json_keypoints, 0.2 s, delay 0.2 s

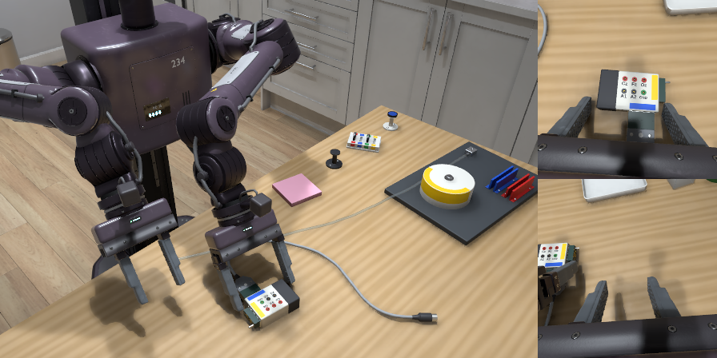R 555 -295 76, 64 -6 -77, -10 -100 0, 50. L 629 -153 22, 58 -8 -81, -14 -99 0, 90. Camera 1027 -501 646, -59 54 -60, 67 74 0
{"right": {"points": [478.7, -287.4, 167.9, 559.0, -260.2, 75.9, 552.0, -329.9, 75.9]}, "left": {"points": [559.9, -144.3, 119.9, 621.3, -208.0, 21.9, 636.5, -99.0, 22.5]}}

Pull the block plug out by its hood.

{"right": {"points": [478.6, -287.5, 168.0, 558.9, -260.3, 76.1, 551.9, -330.1, 76.1]}, "left": {"points": [559.3, -144.3, 150.3, 622.1, -198.1, 52.4, 634.5, -108.9, 52.8]}}
